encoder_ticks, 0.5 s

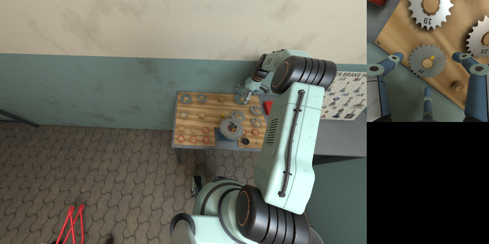R joints 17 55 63 3 56 -124, 601 -188 849, 0 0 -100, -27 96 0, 110, tips 0 -63 147, 55 32 147, -55 32 147. Torso joints 278. Base. Camera 37 212 1509, 46 2 -89, 4 -100 0
2239,2669,2762,2079,2680,641,110,0,-63,147,55,32,147,-55,32,147,278,0,0,2048

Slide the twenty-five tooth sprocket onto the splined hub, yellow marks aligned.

2237,2688,2765,2079,2652,641,111,0,-64,147,55,32,147,-55,32,147,278,0,0,2048
